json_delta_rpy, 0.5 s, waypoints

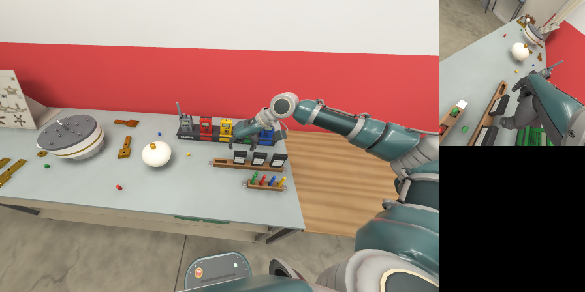R 474 -159 930, 0 0 -100, 27 96 0, 44, tips 15 6 124, 15 87 125, 6 44 74, -10 41 66, -22 39 59. Base. Head -9 50. Camera 129 -17 1378, 63 -10 -77, -16 -99 0

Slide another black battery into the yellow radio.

{"arm": {"position": {"x": 0.8, "y": -0.8, "z": -28.9}, "rotation": {"roll": 0.0, "pitch": -0.4, "yaw": 0.5}, "thumb": {"thumb_x": -0.1, "thumb_y": 0.1, "thumb_z": 0.0}, "index": {"index_x": 0.0, "index_y": 0.2, "index_z": 0.0}, "middle": {"middle_x": -0.8, "middle_y": -0.6, "middle_z": -0.7}, "ring": {"ring_x": 0.0, "ring_y": 0.0, "ring_z": 0.1}, "little": {"little_x": 0.2, "little_y": 0.0, "little_z": 0.1}}}
